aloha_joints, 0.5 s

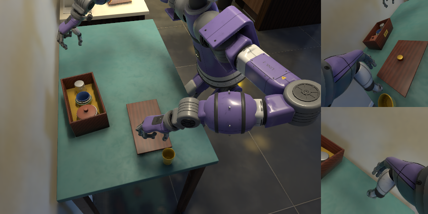R joints 118 66 -95 104 -117 58 -133, 568 -297 151, 0 0 -100, 100 0 0, 51, tips 15 13 124, 24 80 125, 6 80 125, -10 40 66. L joints 80 101 -69 131 90 -38 -7, 369 307 122, 0 0 -100, -80 60 0, 61, tips 15 -9 124, 24 -85 125, 6 -85 125, -10 -41 66. Torso joints 425. Base. Camera 537 707 820, -26 -57 -77, -93 37 4
[1.395, 1.768, -1.203, 2.293, 1.569, -0.657, -0.128, 0.63, 0.015, -0.009, 0.124, 0.024, -0.085, 0.125, 0.006, -0.085, 0.125, -0.010, -0.041, 0.066, 2.054, 1.150, -1.665, 1.815, -2.033, 1.016, -2.329, 0.53, 0.015, 0.013, 0.124, 0.024, 0.080, 0.125, 0.006, 0.080, 0.125, -0.010, 0.040, 0.066, 0.425, 0.000, 0.000, 0.000]

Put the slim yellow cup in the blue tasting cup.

[1.407, 1.922, -1.396, 2.221, 1.814, -0.520, -0.507, 0.63, 0.015, -0.009, 0.124, 0.023, -0.085, 0.125, 0.006, -0.085, 0.126, -0.010, -0.041, 0.066, 2.070, 1.146, -1.695, 1.812, -2.034, 1.003, -2.322, 0.53, 0.015, 0.013, 0.124, 0.024, 0.079, 0.125, 0.006, 0.079, 0.125, -0.010, 0.040, 0.065, 0.427, 0.000, 0.000, 0.000]
